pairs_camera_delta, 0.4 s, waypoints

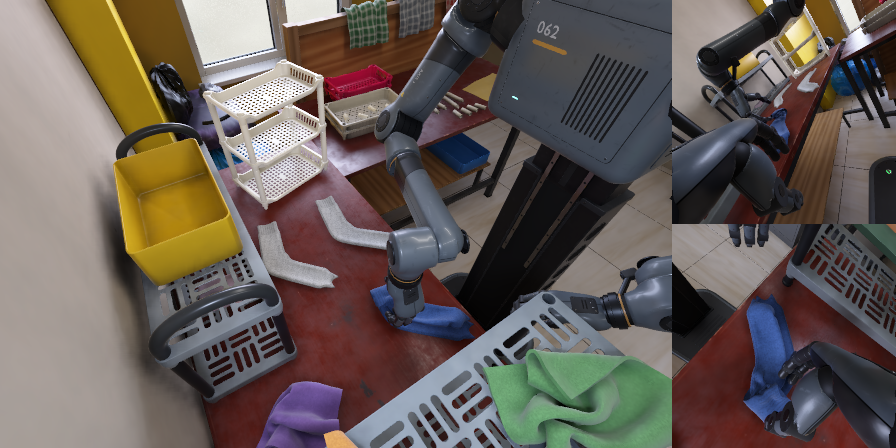R 136 161 754, -24 13 96, 38 93 -3, 53, tips 17 12 124, 27 81 125, 6 82 125, -16 82 122. L 429 206 715, -21 60 77, 94 34 -1, 52, tips 17 -12 124, 27 -81 124, 6 -81 124, -16 -82 121. Base. Camera 743, -3 -66 -75

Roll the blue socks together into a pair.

R: position x=-6 y=-18 z=+2 rotation rx=-23.4 ry=+9.2 rz=-7.8 grip=+4 thumb thumb_x=+0 thumb_y=-2 thumb_z=+0 index index_x=+1 index_y=+3 index_z=-1 middle middle_x=+0 middle_y=+1 middle_z=+1 ring ring_x=-1 ring_y=+1 ring_z=+0 | L: position x=+0 y=+0 z=+0 grip=+1 thumb thumb_x=+0 thumb_y=+0 thumb_z=+0 index index_x=+0 index_y=+0 index_z=+0 middle middle_x=+0 middle_y=+0 middle_z=+0 ring ring_x=+0 ring_y=+0 ring_z=+0 | base forward=+0 left=+0 turn_left=+0.0
